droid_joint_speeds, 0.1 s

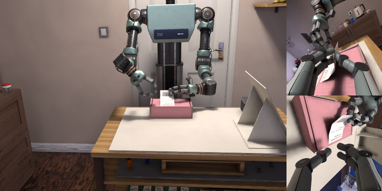R joints 28 7 80 51 -96 -77, 585 -125 150, 12 69 -71, 3 71 70, 12, tips 0 -15 146, 12 14 146, -12 14 146. L joints 10 -4 72 88 -75 -46, 519 -23 132, 24 -97 -1, -77 -19 -61, 0, tips 0 7 145, 12 -6 146, -12 -3 146. Torso joints 772. Base. Camera 1951 -109 592, -95 -5 -32, -4 100 -3

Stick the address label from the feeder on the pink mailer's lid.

[0.00, 0.00, 0.00, 0.00, 0.00, 0.00, 0.90, 0.000, 0.000, 0.000, 0.000, 0.000, 0.000, 0.000, 0.000, 0.000, 0.00, 0.00, 0.00, 0.00, 0.00, 0.00, 1.00, 0.000, 0.000, 0.000, 0.000, 0.000, 0.000, 0.000, 0.000, 0.000, 0.000, 0.000, 0.000, 0.00]
